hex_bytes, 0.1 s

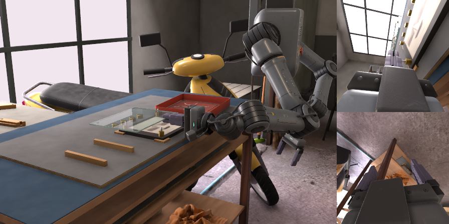R 577 678 1698, -28 95 11, 43 23 -87, 94. L -3 320 1147, -86 2 51, 2 100 -1, 3. Base. Camera 1260, 0 25 97, 100 0 0

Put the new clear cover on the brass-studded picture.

8008008008008008000009308047F4800800800FF2800800800
